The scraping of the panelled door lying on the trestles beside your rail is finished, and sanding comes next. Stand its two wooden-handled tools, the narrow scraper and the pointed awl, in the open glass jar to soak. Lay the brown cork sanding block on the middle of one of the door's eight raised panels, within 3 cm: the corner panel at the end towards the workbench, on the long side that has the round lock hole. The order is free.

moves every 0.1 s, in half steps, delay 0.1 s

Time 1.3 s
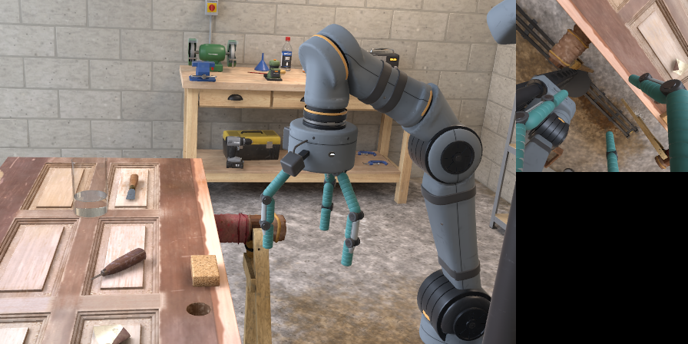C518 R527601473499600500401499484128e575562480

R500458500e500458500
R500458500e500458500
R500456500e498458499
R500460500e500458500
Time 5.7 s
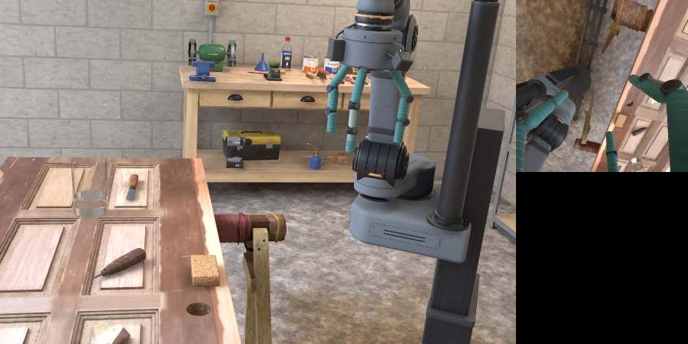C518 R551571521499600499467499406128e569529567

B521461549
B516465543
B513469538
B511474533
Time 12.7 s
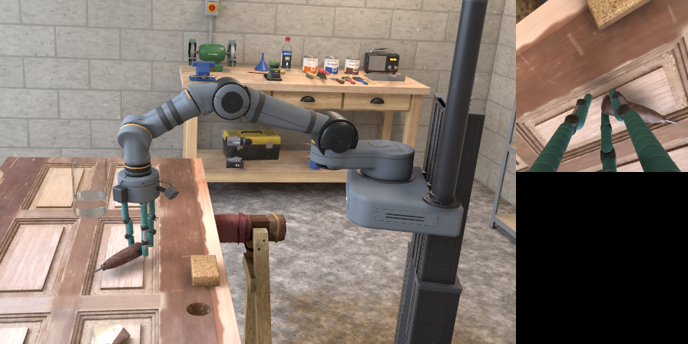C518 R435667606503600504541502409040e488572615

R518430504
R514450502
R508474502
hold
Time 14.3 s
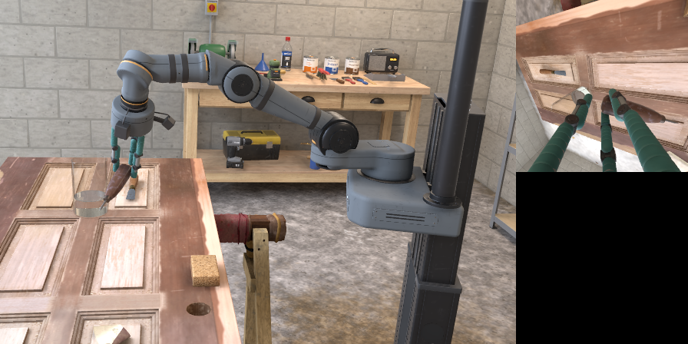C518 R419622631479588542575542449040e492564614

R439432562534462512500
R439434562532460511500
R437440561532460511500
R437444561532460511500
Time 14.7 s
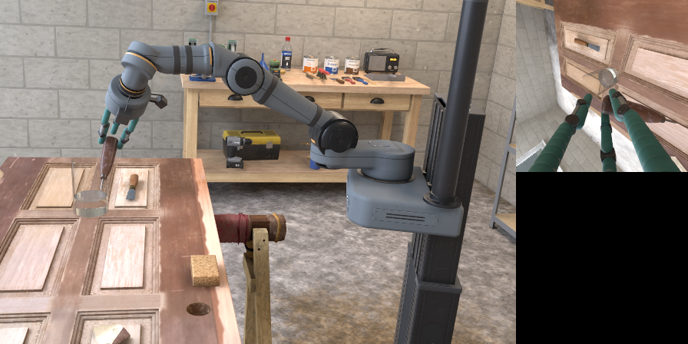C518 R408609642461576553581556480040e494560617

R436450560534460512500
R434454559532460511500
R432458558532460511500
R432462558532460511500
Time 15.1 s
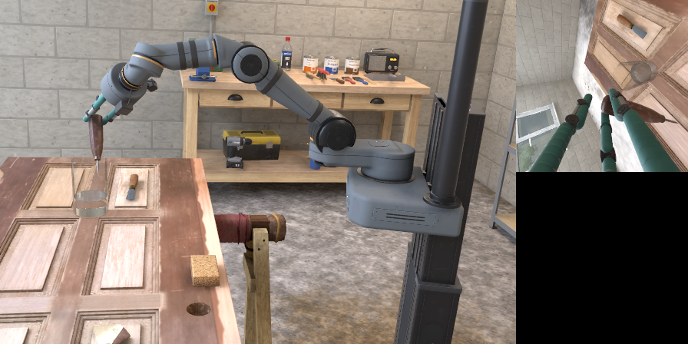C518 R393597657438556555575562522040e497554628

R433468556532458511500
R433472556532458511500
R435480553531462510500
R440486547527466509500
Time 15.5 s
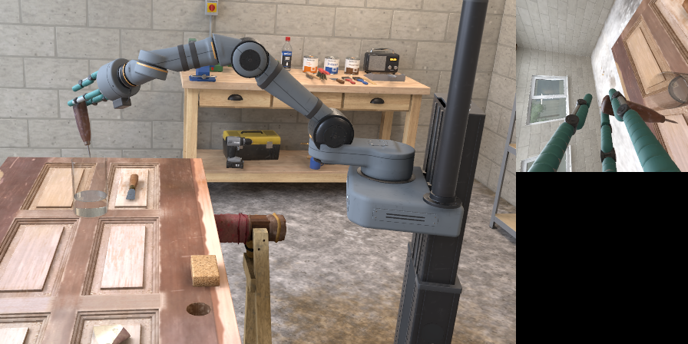C518 R378590669419537546559557558040e496555640

R453490533521472508500
R469492523513480506500
R485494513507490503500
R493496505504494502500
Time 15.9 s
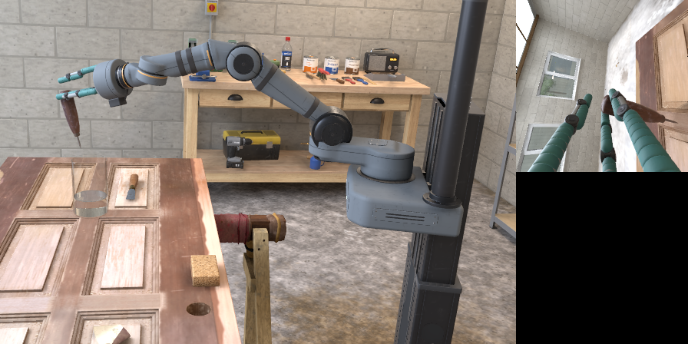C518 R370588676411528536545550574040e494559648

hold
hold
hold
R500500500
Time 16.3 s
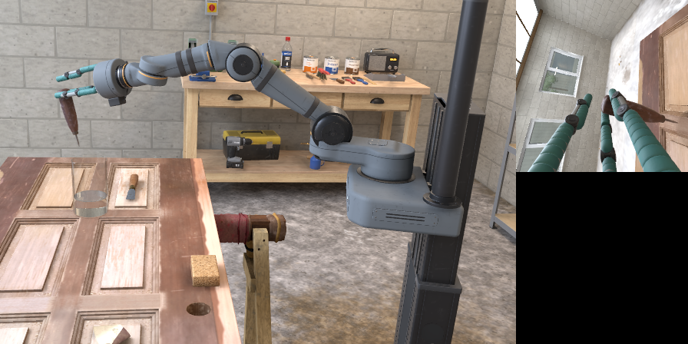C518 R369588676410527534544549576040e494559649

hold
hold
R512530497
R525560494
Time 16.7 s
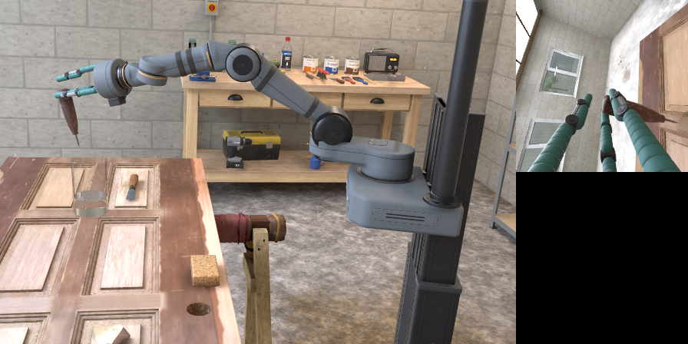C518 R370590676410527535544549575040e494559649

R527578495500500500500
R526584497
R524588492
R523588489
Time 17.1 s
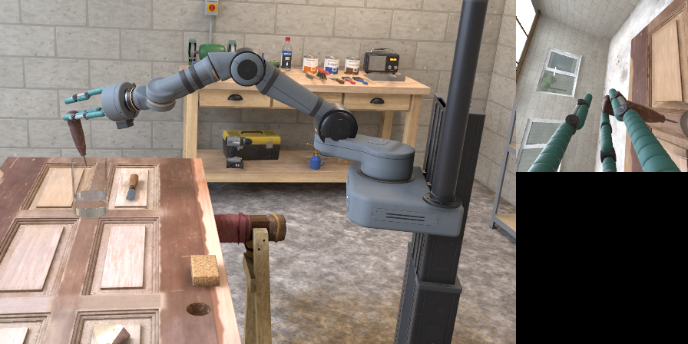C518 R375608675410527535544549575040e496565653

R524586492
R523580493
R518564495
R512548497
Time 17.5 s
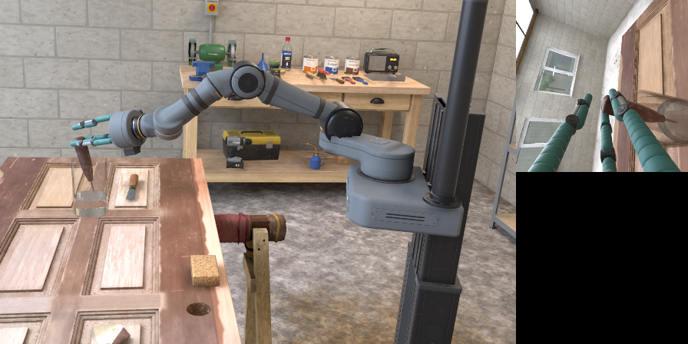C518 R380624673410527535544549575040e496573654

R510536498
R508528497
R505518498
R503508499500500500511
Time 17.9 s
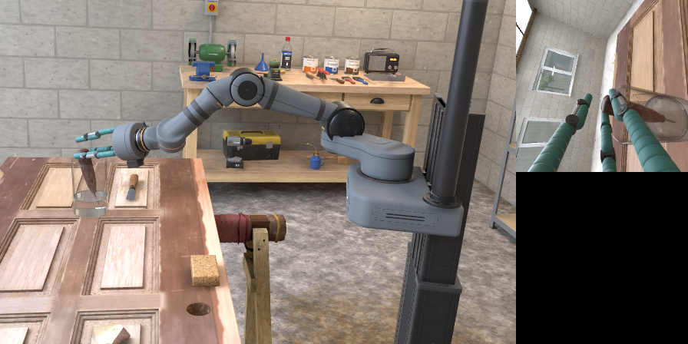C518 R382631673410527535544549575040e495577654

hold
hold
R500502500
hold
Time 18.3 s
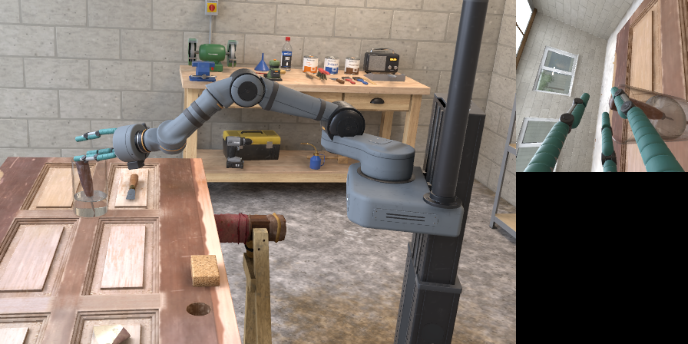C518 R382631673410527535544549575051e495577654

hold
hold
R513480495
R528458489
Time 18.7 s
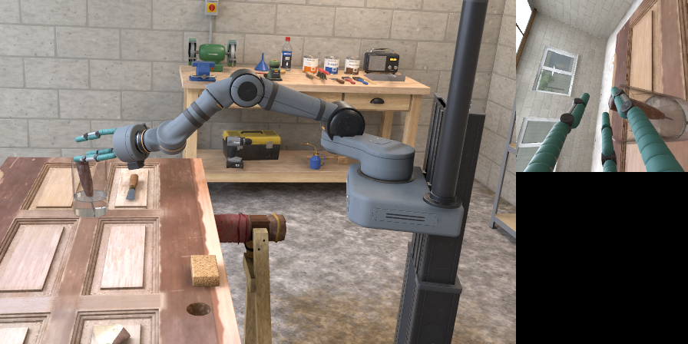C518 R382630672410527535544549575051e496575654

R545442484
R555440482
R554446479
R548454483
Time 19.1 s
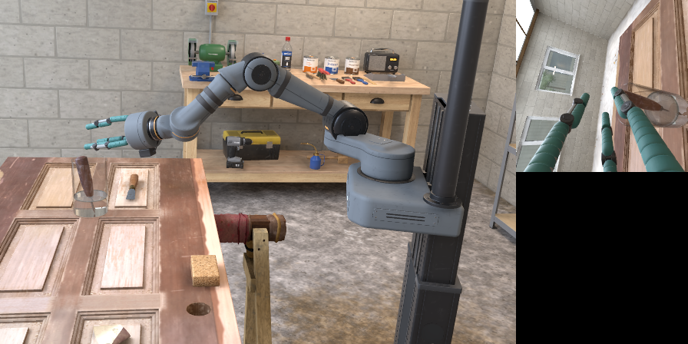C518 R393618668410527534544549575051e505562653

R537466487
R527476491
R513488495
hold
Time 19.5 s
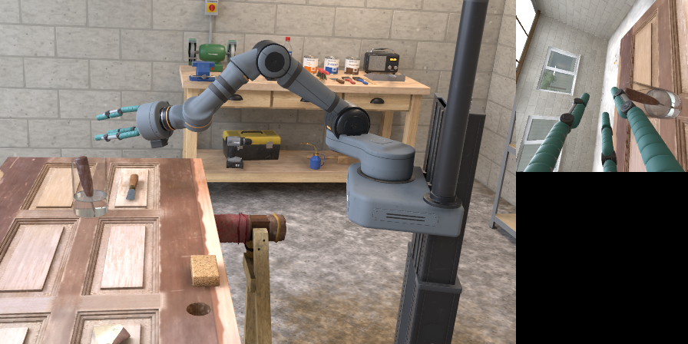C518 R399612666410527534544549575051e511556652

hold
hold
hold
B500497502
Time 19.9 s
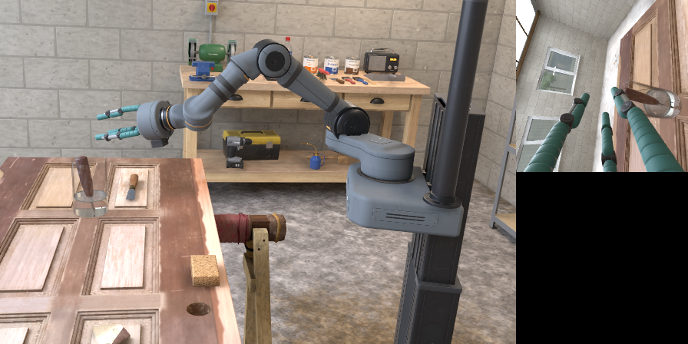C518 R399612666410527535544549575051e511556652

B502490505
B506481509
B509471514
B511461519
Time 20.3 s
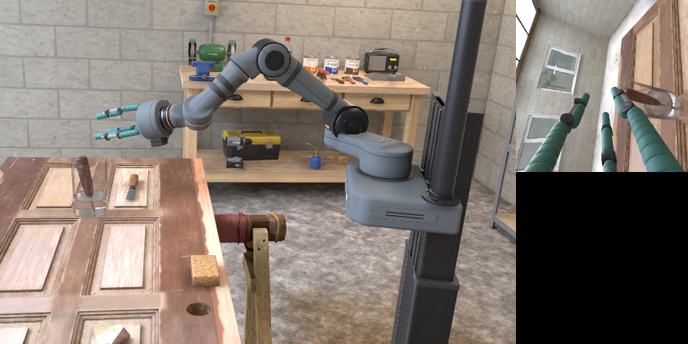C518 R397612668409527532542549576051e509556657

B512452523
B513446526
R501500503500500500500 B514440528
B513436530
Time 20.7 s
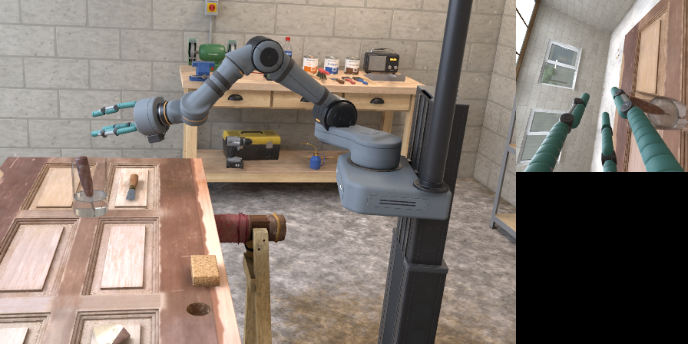C518 R393612674408527527537549579051e506556668

B511434531
B510433531
B509434531
B507437530
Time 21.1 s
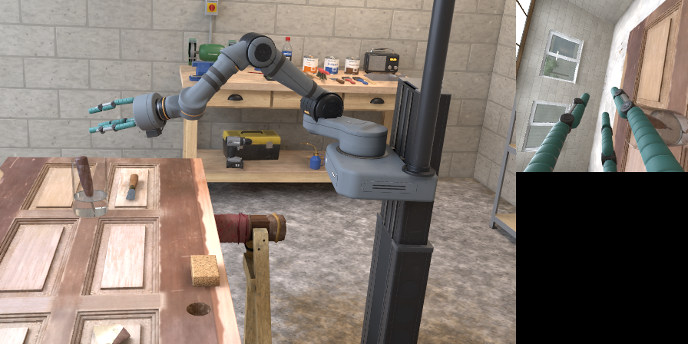C518 R388612685405527517529549582051e500556692

B505442528
B504448524
B502456520
B500465516
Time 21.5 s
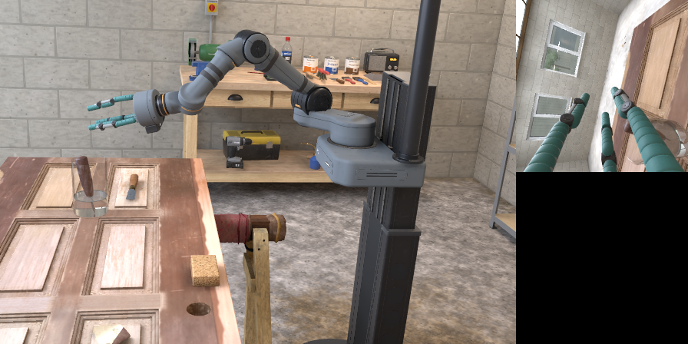C518 R386612692404527510523549584051e497556708

B500475512
B500485508
hold
hold
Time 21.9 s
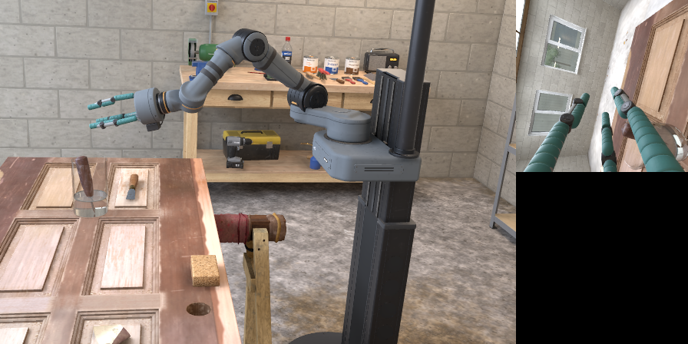C518 R385612694404527507520549585051e496556713

hold
hold
hold
hold
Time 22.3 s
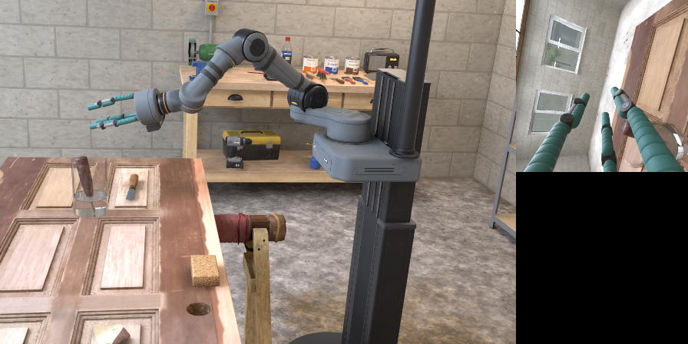C518 R386612693404527507520549585051e496556712

hold
hold
R505514518493512492506
R511528537485524486500
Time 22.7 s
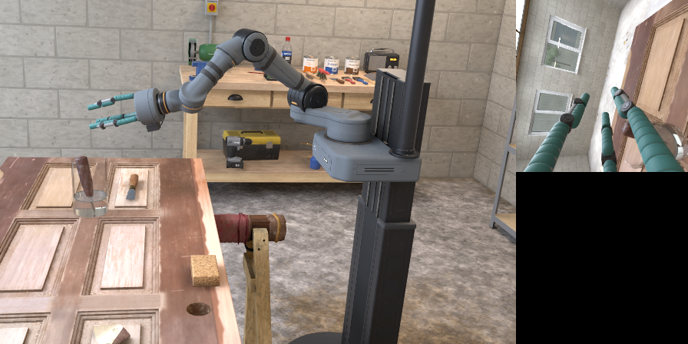C518 R386613695405530510524550583052e496556712

R517538548479530479500
R521544554476534475500
R523546558475538474500
R524546556475540474500
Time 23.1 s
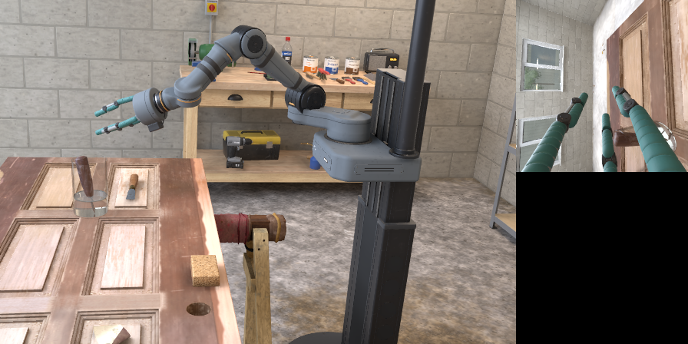C518 R390622707416548525551557564057e494553711

R522546555475538474500
R522546555476538475500
R523546558475538474500
R524546556475538474500
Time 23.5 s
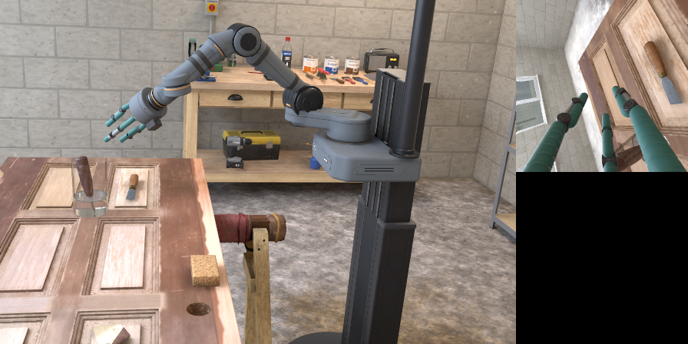C518 R395632719435568535576554536057e489553711

R524546556475538474500
R525546554475538474500
R524546552475538474500
R524546552475538474500
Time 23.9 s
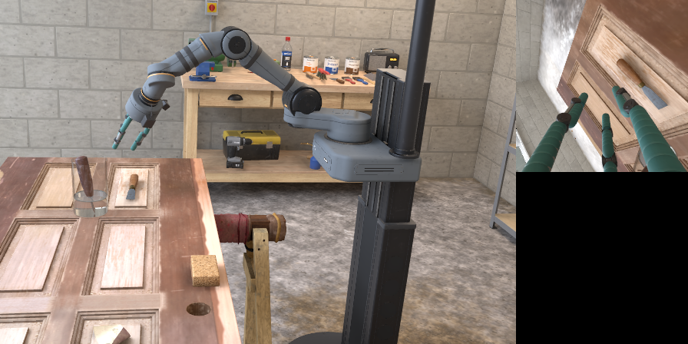C518 R399641729457582536589544507057e484555714

R524546552475538474500
R521546552476536475500
R516556545478530481500
R509564537485522486500
